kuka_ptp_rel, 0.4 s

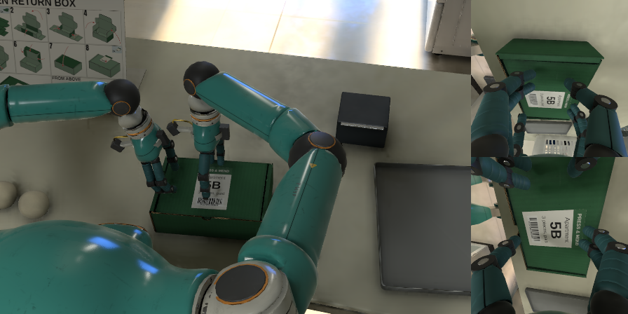R joints 88 27 -67 72 86 -95 55, 489 -27 116, -19 -3 -98, 98 11 -19, 96, tips 0 -55 146, 12 60 146, -12 56 146. L joints 81 49 -71 98 84 -69 -109, 477 63 103, 2 -28 -96, 99 10 -1, 45, tips 0 32 145, 12 -29 147, -12 -31 146. Torso joints 461. Base. Camera -245 -333 1061, 63 21 -75, 25 -97 -6

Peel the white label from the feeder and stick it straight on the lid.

R: PTP_REL {A1 1.37, A2 9.00, A3 1.88, A4 10.87, A5 2.67, A6 -2.04, A7 2.96}
R: GRIP(106.4)
R: SET_thumb({thumb_x 0.0, thumb_y -4.4, thumb_z 0.0})
R: SET_index({index_x 0.0, index_y -2.4, index_z 1.1})
R: SET_middle({middle_x 0.0, middle_y 3.0, middle_z 0.5})
L: PTP_REL {A1 2.67, A2 6.19, A3 1.83, A4 5.83, A5 4.52, A6 -2.47, A7 0.66}
L: GRIP(70.5)
L: SET_thumb({thumb_x 0.0, thumb_y 15.0, thumb_z -0.2})
L: SET_index({index_x 0.0, index_y -18.0, index_z -0.4})
L: SET_middle({middle_x 0.0, middle_y -15.2, middle_z 0.0})
